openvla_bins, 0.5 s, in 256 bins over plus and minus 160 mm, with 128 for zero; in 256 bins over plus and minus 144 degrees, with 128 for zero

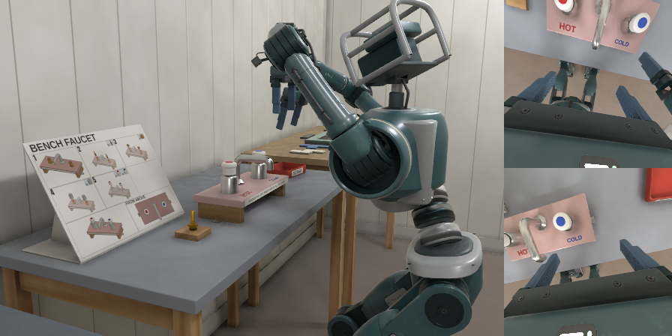R 117 -147 1615, -23 92 31, 46 -18 87, 110. L 94 -176 1424, 0 98 20, 42 -19 89, 110. Base. Camera 434, 0 -98 -20

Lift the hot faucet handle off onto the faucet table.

128 128 128 128 128 128 255 95 145 127 128 128 128 176 128 128 128
